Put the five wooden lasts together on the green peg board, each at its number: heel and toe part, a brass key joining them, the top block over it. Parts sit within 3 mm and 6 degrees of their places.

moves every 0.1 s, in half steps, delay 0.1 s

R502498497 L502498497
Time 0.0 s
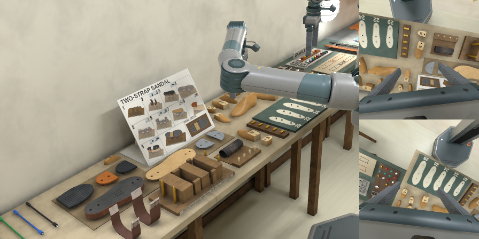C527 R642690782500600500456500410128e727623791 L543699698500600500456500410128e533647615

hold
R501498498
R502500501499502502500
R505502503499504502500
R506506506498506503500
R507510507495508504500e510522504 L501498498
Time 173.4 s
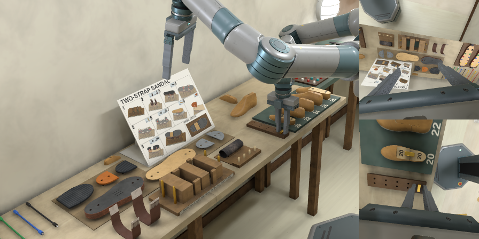C527 R589748688500600500573500432024e615666768 L483629592482598509456500410128e549604534

hold
hold
hold
R502496501
R502482501
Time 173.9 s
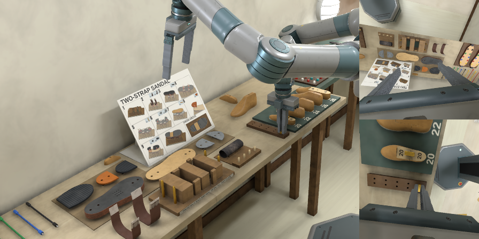C527 R589748688500600500573500432009e615666768 L483629592482598509456500410128e549604534

R503464502
R505432503
R507408507500502500500
R517408522500510500500
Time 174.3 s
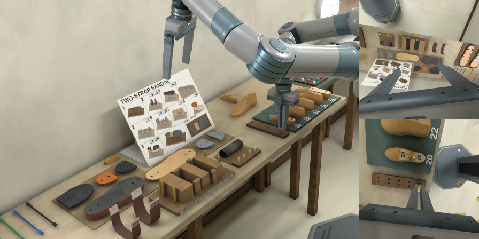C527 R589740689500600500573500432009e615663769 L483629592482598509456500410128e549604534

R533428542500518500500
R552458567500528500500
R569480594500538500500
R586494616500552500500
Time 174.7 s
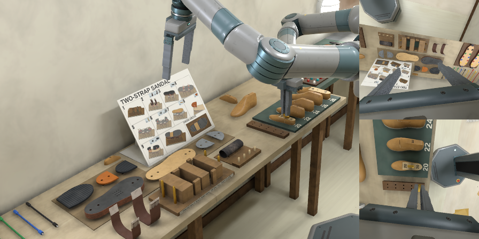C527 R595729697500600500564500423009e619654776 L483630592482598509456500410128e549604534

R599500634501562498500e659486605
R605500642501574498500
R607500646501584498500
R609500647501592498500
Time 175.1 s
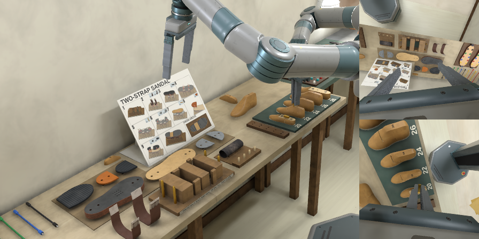C527 R611729720500600500530500405009e645652794 L483629593482598509456500410128e549604534

R609498647501596498500
R609498647500592500500
R607498646502586501500
R605500642503574499500
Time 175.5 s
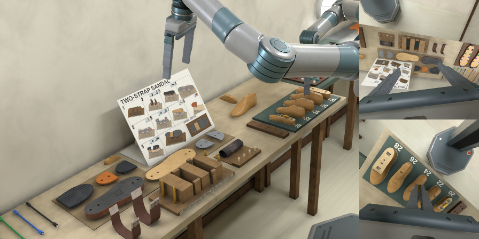C527 R630729746500600499474499404009e686647804 L483629593482598509456500410128e549604534

R598498635503564499500
R586500616501550498500
R569502594500540500500
R549510565502528501500
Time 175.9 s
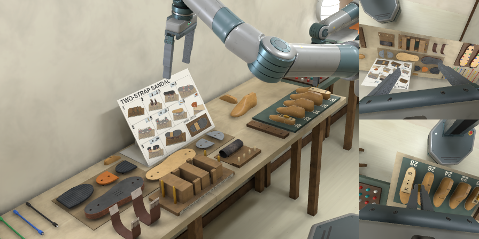C527 R646729769500600499440500420009e720638801 L483629593482598509456500410128e549604534

R532518543502518501500
R518528520501510498500
R506532509
R502528501
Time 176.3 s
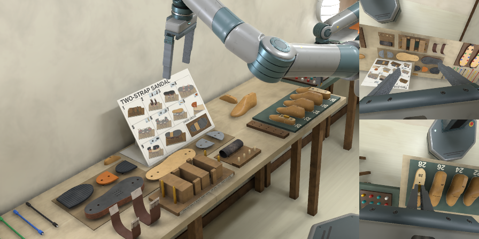C527 R652732777500600500431500428009e729635797 L483629593482598509456500410128e549604535

R501520498
hold
hold
R503500499
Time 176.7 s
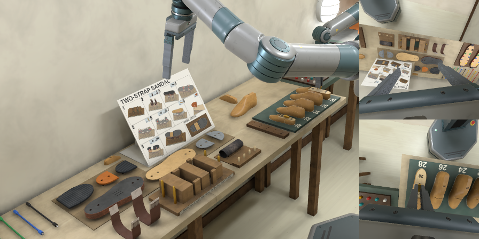C527 R652736777500600500431500428009e727636798 L483629593482598509456500410128e549604535

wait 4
R501498498
R499498497
hold
hold
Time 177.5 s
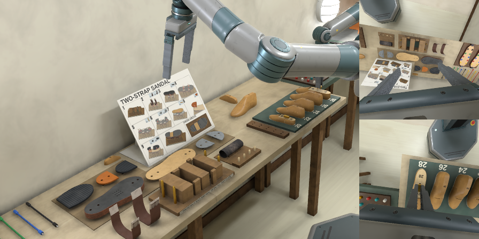C527 R652736777500600500431500428009e727636798 L483629593482598509456500410128e549604534

R501498498
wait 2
R503504499
R503510499
R504516498
